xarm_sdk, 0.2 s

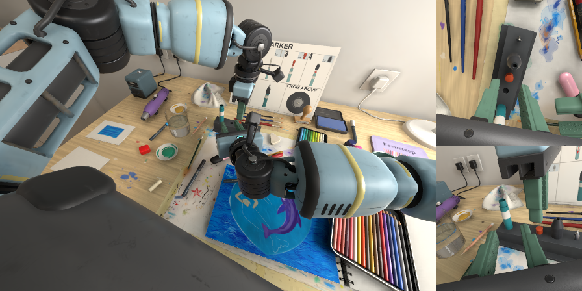R 541 147 100, 78 57 -25, 59 -81 2, 32. L 624 140 93, 1 0 -100, -99 -11 -1, 28. Base. Head 26 51. Camera 225 34 409, 57 28 -77, 44 -90 0
right.set_servo_cartesian([541.0, 147.1, 99.7, 174.9, -75.2, 41.1])
right.set_gripper_position(245)
left.set_servo_cartesian([623.9, 140.2, 93.1, -179.5, -0.2, -83.8])
left.set_gripper_position(214)
base.move(0.0, 0.0, 0.0)
head.move(26.1, 50.7)

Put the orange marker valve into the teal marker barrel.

right.set_servo_cartesian([540.9, 147.2, 99.7, 174.9, -75.2, 41.1])
left.set_servo_cartesian([623.9, 140.2, 61.1, -179.5, -0.3, -83.8])
base.move(0.1, -0.1, 0.0)
head.move(26.0, 50.7)
